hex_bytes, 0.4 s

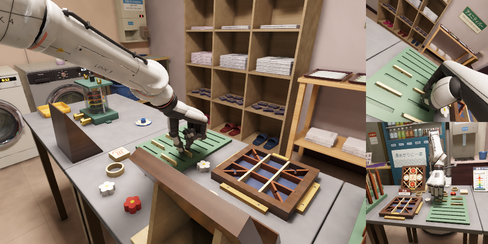R -1 379 649, 0 100 0, 77 0 64, 0, tips 21 52 177, 23 80 178, 9 62 106, -14 58 94, -30 55 84. Base. Camera 416, -1 40 92, 100 2 0

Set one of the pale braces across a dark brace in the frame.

7FA7FB82C800800800FFF80E8287EC8107C67EE8008008008017FF7F37FA7FF7F2800800800
